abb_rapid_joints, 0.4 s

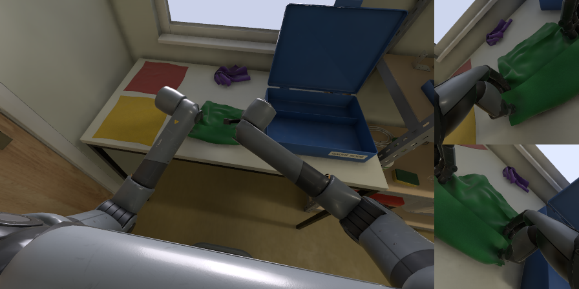R joints 33 23 -52 95 12 -77 57, 581 -18 818, -6 0 -100, 100 7 -6, 34, tips 16 22 123, 26 72 125, 6 72 125, -15 72 121. L joints 13 13 -15 101 6 -78 18, 583 195 818, -7 1 -100, -100 6 8, 32, tips 17 -22 124, 26 -70 124, 6 -71 125, -15 -72 121. Torso joints 654. Base. Head 10 56. Camera 119 12 1397, 55 10 -83, 17 -99 0
T_ROB_R: MoveAbsJ [32.9,22.6,-51.8,95.3,12.0,-76.7,57.0], vmax, fine, tool0;
T_ROB_R: g_MoveTo 34.0;
T_ROB_R: Set_thumb [16.5,21.6,123.5];
T_ROB_R: Set_index [25.8,72.4,124.9];
T_ROB_R: Set_middle [5.6,71.7,124.8];
T_ROB_R: Set_ring [-14.9,72.4,121.1];
T_ROB_L: MoveAbsJ [12.6,12.7,-15.3,101.1,6.2,-77.8,17.5], vmax, fine, tool0;
T_ROB_L: g_MoveTo 32.2;
T_ROB_L: Set_thumb [16.8,-21.9,124.0];
T_ROB_L: Set_index [25.7,-70.3,124.3];
T_ROB_L: Set_middle [5.6,-71.0,124.6];
T_ROB_L: Set_ring [-14.9,-72.3,120.6];
Set_torso [653.9];
Set_base [0.0,0.0,0.0];
Set_head [9.9,56.0];

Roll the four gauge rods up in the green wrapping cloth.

T_ROB_R: MoveAbsJ [33.4,23.7,-53.2,94.5,8.1,-72.4,59.6], vmax, fine, tool0;
T_ROB_R: g_MoveTo 34.8;
T_ROB_R: Set_thumb [16.8,21.2,123.3];
T_ROB_R: Set_index [25.5,72.5,124.5];
T_ROB_R: Set_middle [5.6,71.7,124.5];
T_ROB_R: Set_ring [-14.8,73.0,121.0];
T_ROB_L: MoveAbsJ [12.1,12.7,-15.2,100.6,4.9,-71.8,17.8], vmax, fine, tool0;
T_ROB_L: g_MoveTo 35.3;
T_ROB_L: Set_thumb [16.8,-21.3,124.1];
T_ROB_L: Set_index [25.6,-73.0,125.0];
T_ROB_L: Set_middle [5.6,-72.8,125.4];
T_ROB_L: Set_ring [-14.9,-72.4,120.6];
